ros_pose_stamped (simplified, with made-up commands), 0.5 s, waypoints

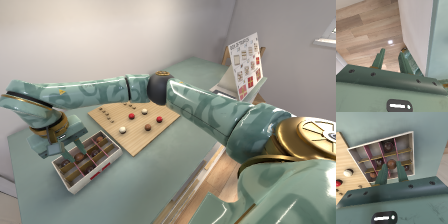R 545 -21 868, 0 1 -100, -8 100 1, 25. L 550 311 888, 0 -1 -100, -45 -89 1, 38. Base. Head -46 42. Camera 188 -61 1240, 51 -54 -67, -72 -69 0
right_pose: {position: {x: 0.5455, y: -0.0211, z: 0.8677}, orientation: {x: -0.039, y: 0.999, z: 0.003, w: 0.001}}
right_gripper: {position: 0.0251}
left_pose: {position: {x: 0.5502, y: 0.3107, z: 0.8883}, orientation: {x: 0.973, y: -0.229, z: 0.001, w: 0.003}}
left_gripper: {position: 0.0382}
base: {forward: 0.0000, left: 0.0000, turn_left: 0.000}
head: {pan: -0.810, tilt: 0.727}

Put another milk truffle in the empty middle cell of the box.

right_pose: {position: {x: 0.5469, y: -0.0216, z: 0.8531}, orientation: {x: -0.039, y: 0.999, z: 0.002, w: 0.007}}
right_gripper: {position: 0.0214}
left_pose: {position: {x: 0.5501, y: 0.3107, z: 0.8883}, orientation: {x: 0.973, y: -0.229, z: 0.001, w: 0.003}}
head: {pan: -0.808, tilt: 0.727}
